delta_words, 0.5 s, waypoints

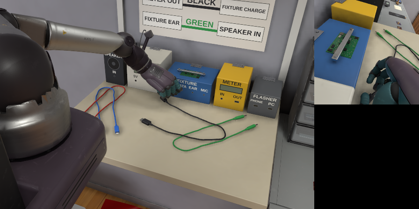R 43 552 908, 18 92 35, 87 2 -49, 10, tips 17 29 106, 18 65 108, 6 43 74, -10 40 63, -22 40 58. Base. Camera 579, 1 55 83, 100 -1 0

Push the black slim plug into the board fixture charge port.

R left 7 near 14 tipaway 3 ccw 4 tipright 3 close 1t500500500i500500500m500500500r500500503l500500501 B500500500
